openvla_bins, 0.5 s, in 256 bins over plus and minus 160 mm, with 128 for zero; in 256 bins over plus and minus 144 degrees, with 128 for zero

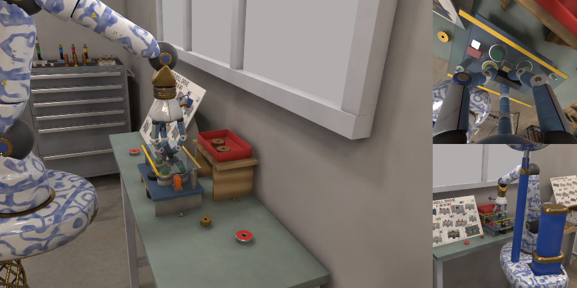R -135 15 940, -1 93 37, 37 35 -86, 18, tips 0 -23 145, 13 7 145, -11 6 146. Base. Camera 502, 2 -93 -37

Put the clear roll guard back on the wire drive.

128 132 130 128 128 128 5 128 128 128 128 128 128 129 129 127 128 128 128
